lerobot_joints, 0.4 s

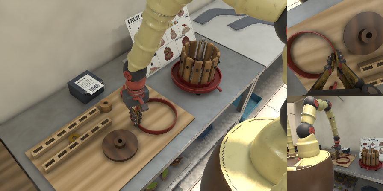R joints -14 25 45 89 0 20 26, 522 120 39, 0 0 -100, 20 98 -1, 4. Torso joints 343. Base. Camera -13 509 884, 54 -43 -72, -61 -79 1
{"j1.pos": -13.7, "j2.pos": 25.2, "j3.pos": 45.1, "j4.pos": 89.5, "j5.pos": -0.4, "j6.pos": 20.3, "j7.pos": 25.8, "grip.pos": 3, "t1.pos": 342.9, "forward.pos": 0.0, "left.pos": 0.0, "turn_left.pos": 0.0}

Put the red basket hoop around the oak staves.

{"j1.pos": -13.7, "j2.pos": 24.7, "j3.pos": 44.9, "j4.pos": 89.7, "j5.pos": -0.3, "j6.pos": 20.6, "j7.pos": 25.6, "grip.pos": 0, "t1.pos": 342.9, "forward.pos": 0.0, "left.pos": 0.1, "turn_left.pos": 0.0}
